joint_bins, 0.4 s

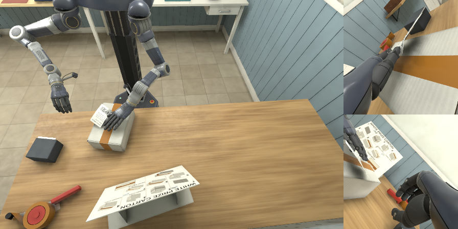R joints 59 76 -110 102 162 14 -96, 572 -116 972, 57 25 -78, 58 55 60, 24, tips 15 27 124, 21 67 125, 4 67 125, -13 67 122, -27 69 109. L joints 51 34 -60 91 52 -58 -31, 565 159 889, 24 -13 -96, -73 63 -27, 30, tips 56 -104 74, 27 -146 95, 5 -153 102, -18 -145 98, -40 -124 84. Torso joints 591. Base. Camera 1025 484 1745, -54 -4 -84, -12 99 3

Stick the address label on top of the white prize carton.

105 171 110 105 138 73 160 65 128 128 128 128 128 128 128 128 128 128 128 128 128 128 128 135 99 125 151 78 136 161 81 128 128 128 128 128 128 128 128 128 128 128 128 128 128 128 128 128 128 128
